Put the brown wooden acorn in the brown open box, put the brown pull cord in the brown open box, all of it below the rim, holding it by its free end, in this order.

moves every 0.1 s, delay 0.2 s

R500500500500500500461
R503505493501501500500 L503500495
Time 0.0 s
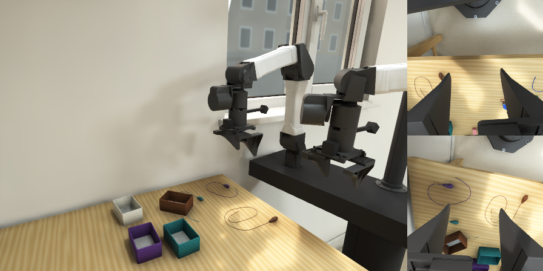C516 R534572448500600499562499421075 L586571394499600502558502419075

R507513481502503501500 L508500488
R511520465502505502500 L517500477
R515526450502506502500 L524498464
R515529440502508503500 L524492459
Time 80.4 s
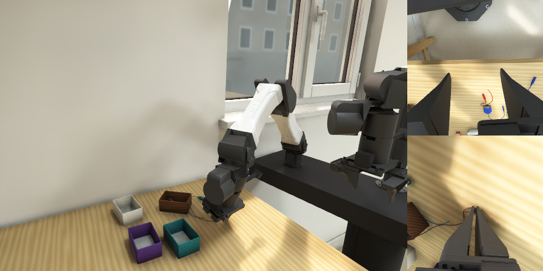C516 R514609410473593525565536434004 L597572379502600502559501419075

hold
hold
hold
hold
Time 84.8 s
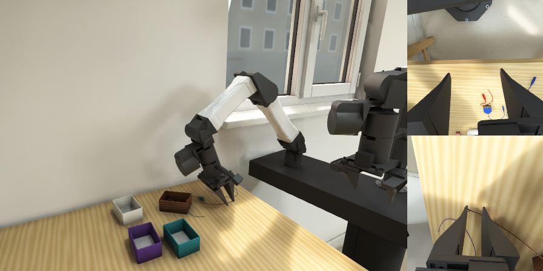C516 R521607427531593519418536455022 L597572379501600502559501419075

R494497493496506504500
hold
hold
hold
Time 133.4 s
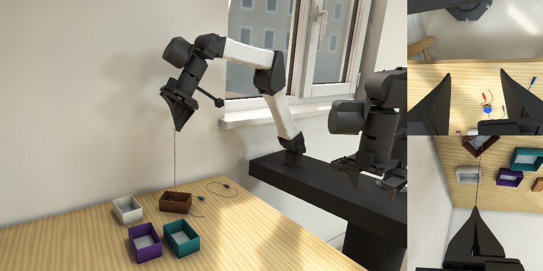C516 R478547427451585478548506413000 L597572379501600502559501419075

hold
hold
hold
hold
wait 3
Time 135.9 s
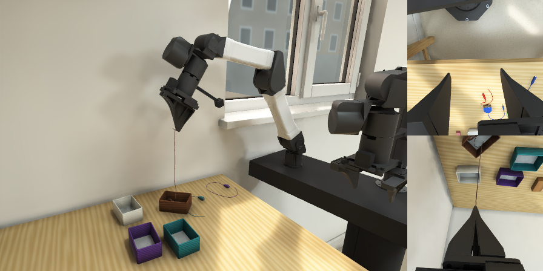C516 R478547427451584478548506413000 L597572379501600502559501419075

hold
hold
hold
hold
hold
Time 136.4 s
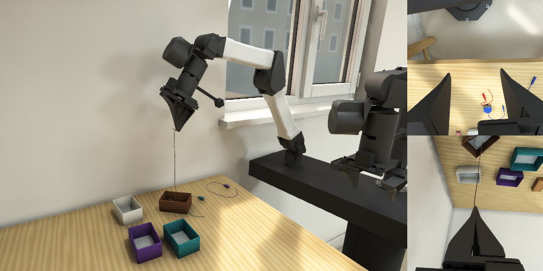C516 R478547427451584478548506413000 L597572379501600502559501419075

hold
hold
hold
hold
R499521498501498496500
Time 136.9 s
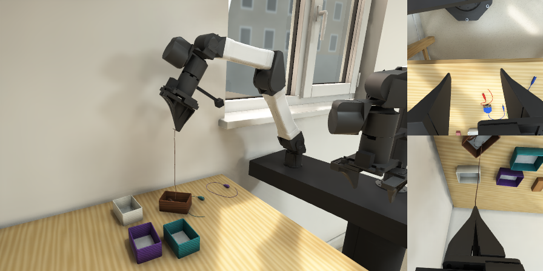C516 R478547427451584478548506413000 L597572379501600502559501419075

R499537497502498495500
R500553496503499492500
R500565495504499491500
R498563494504500492500
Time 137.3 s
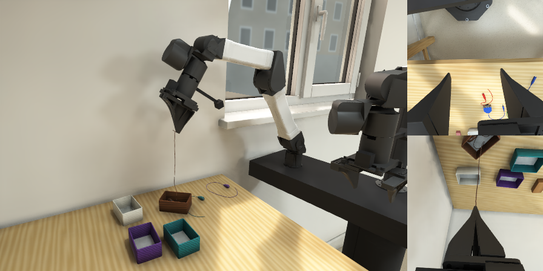C516 R479550427453586479549506413000 L597572379501600502559501419075

R494562492503501493500
R492566491504502492500
R493569491504502491500
R495570493505503491500
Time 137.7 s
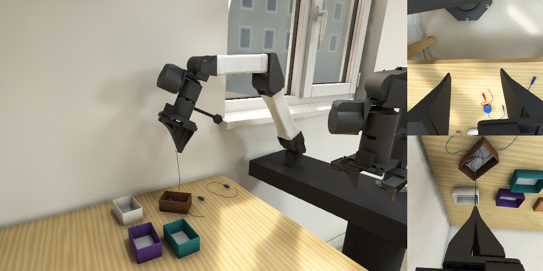C516 R480566427461590483549505413000 L597572379501600502559501419075

R498569495505502491500
R500563497505502492500
R500555497504502494500
R500542498503502496500
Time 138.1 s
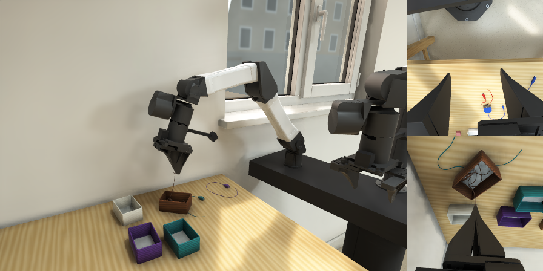C516 R478583425469594487549504413000 L597572379501600502559501419075

hold
hold
hold
hold
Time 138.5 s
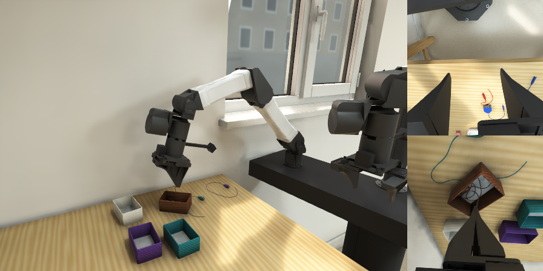C516 R479592425473596489549504413000 L597572379501600502559501419075

hold
hold
hold
hold
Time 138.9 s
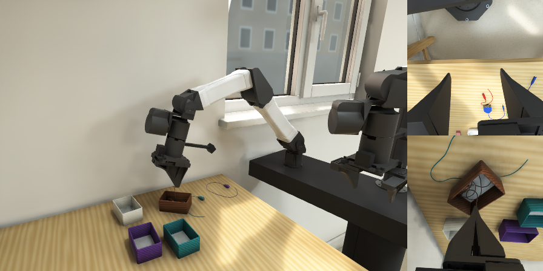C516 R478592425472595489549504413000 L597572379501600502559501419075

hold
hold
hold
hold
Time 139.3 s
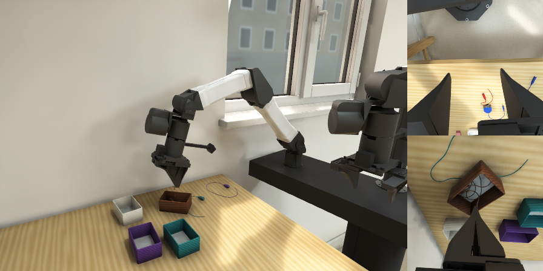C516 R478592425472595489549504413000 L597572379501600502559501419075

hold
hold
hold
hold
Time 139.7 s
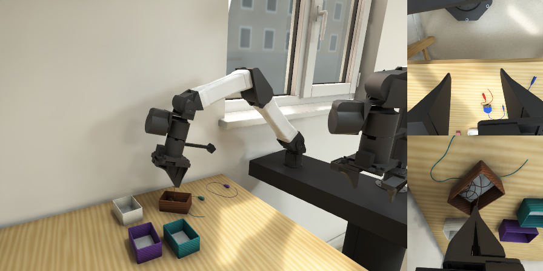C516 R478592425472595489549504413000 L597572379501600502559501419075

hold
hold
hold
hold
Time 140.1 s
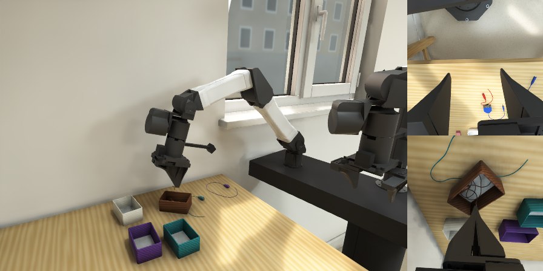C516 R478592425472595489549504413000 L597572379501600502559501419075

hold
hold
hold
hold
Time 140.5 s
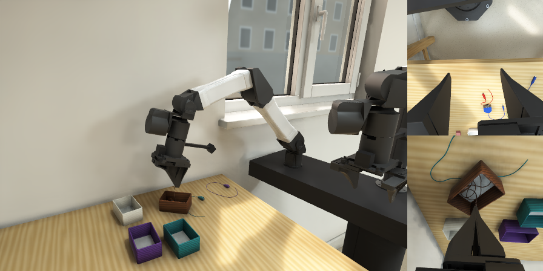C516 R478592425472595489549504413000 L597572379501600502559501419075

hold
hold
hold
hold
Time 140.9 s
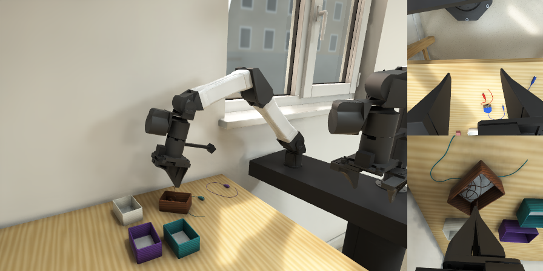C516 R478592425472595489549504413000 L597572379501600502559501419075

hold
hold
hold
hold
hold
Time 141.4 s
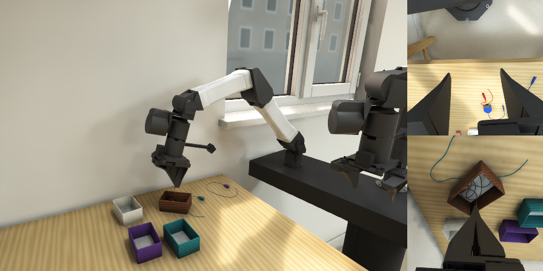C516 R478592425472595489549504413000 L597572379501600502559501419075

hold
hold
hold
hold
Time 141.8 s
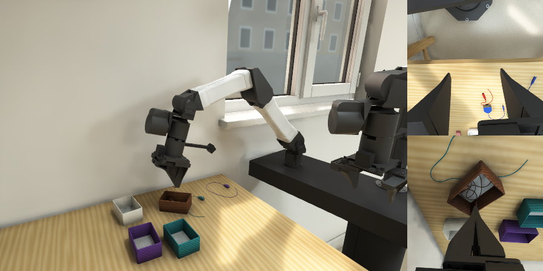C516 R478592425472595489549504413000 L597572379501600502559501419075

hold
hold
hold
hold
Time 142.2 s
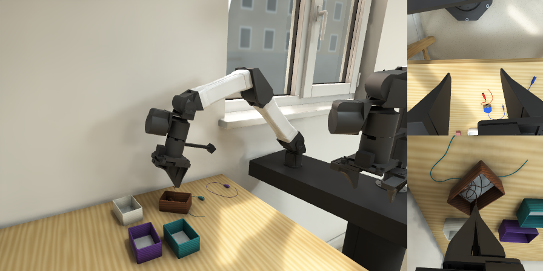C516 R478592425472595489549504413000 L597572379501600502559501419075

hold
hold
hold
hold
hold
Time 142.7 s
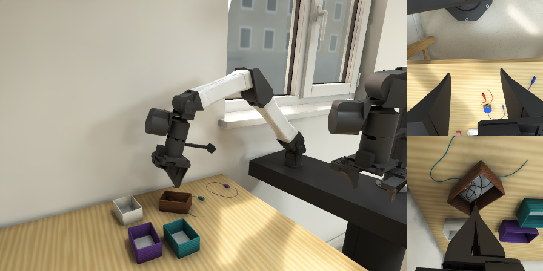C516 R478592425472595489549504413000 L597572379501600502559501419075

hold
hold
hold
hold
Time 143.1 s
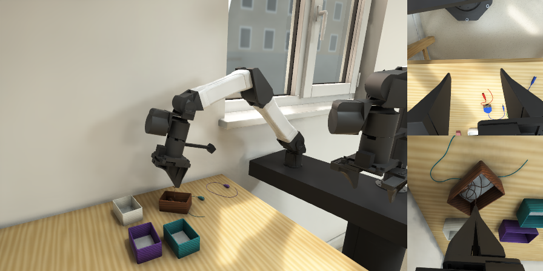C516 R478592425472595489549504413000 L597572379501600502559501419075

hold
hold
hold
hold
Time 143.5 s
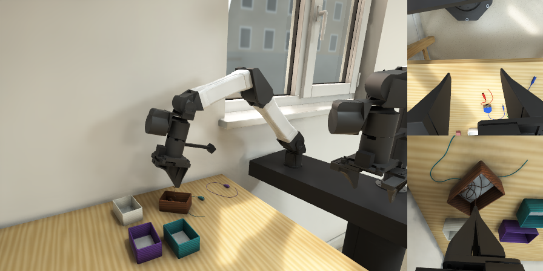C516 R478592425472595489549504413000 L597572379501600502559501419075

hold
R501514499
R499521498502500499500
R496530497503499500500
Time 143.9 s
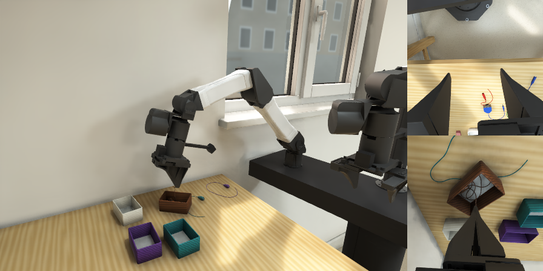C516 R478592425472595489549504413000 L597572379501600502559501419075

R495539496
R495546497504498500500
R498547499504498500500
R499542500
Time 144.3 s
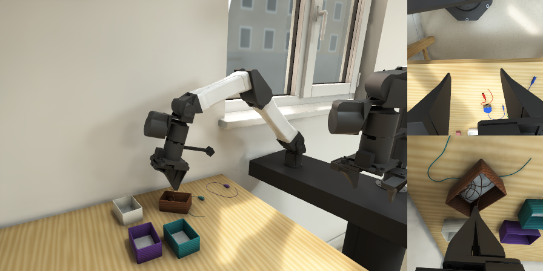C516 R477595424472595489549504413000 L597572379501600502559501419075

R499532501
R498522500
hold
hold
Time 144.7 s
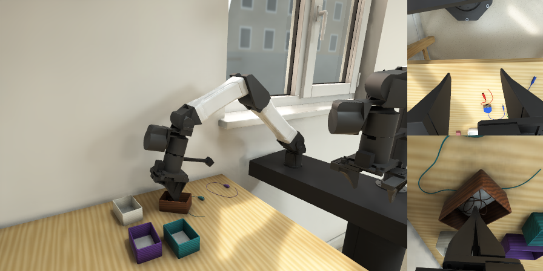C516 R477604424472596490549505413000 L597572379501600502559501419075

hold
hold
hold
hold
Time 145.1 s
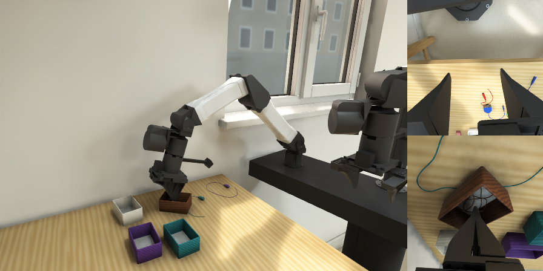C516 R476604423471595489549505413000 L597572379501600502559501419075

hold
R503515502503499499514
hold
hold
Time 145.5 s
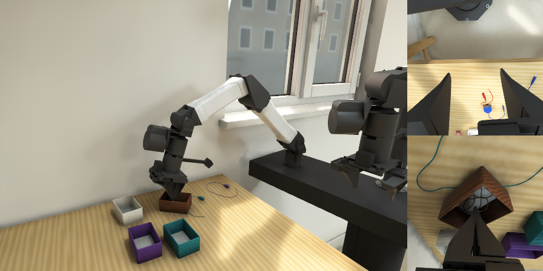C516 R476604423471595489549505413000 L597572379501600502559501419075

hold
hold
hold
hold
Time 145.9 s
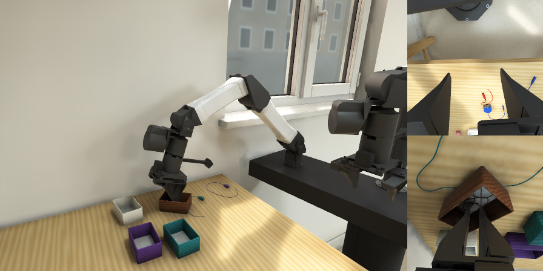C516 R476604423471595489549505413014 L597572379501600502559501419075

hold
hold
hold
hold
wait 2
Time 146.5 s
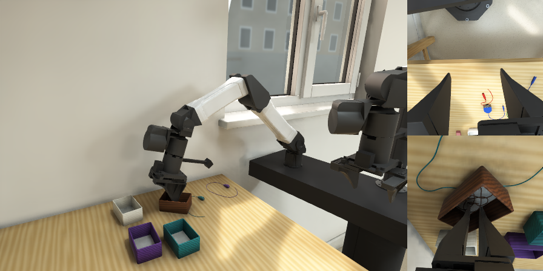C516 R476604423471595489549505413014 L597572379501600502559501419075

hold
hold
hold
hold
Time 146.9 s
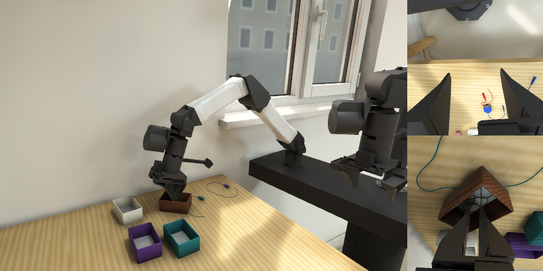C516 R476604423471595489549505413014 L597572379501600502559501419075

hold
hold
hold
hold
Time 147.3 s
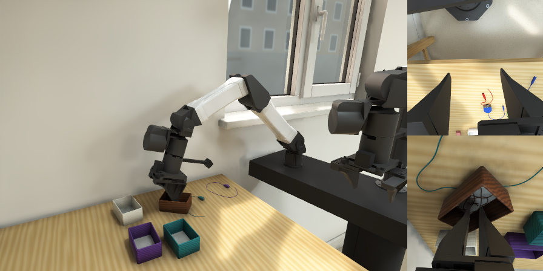C516 R476604423471595489549505413014 L597572379501600502559501419075

hold
hold
hold
hold
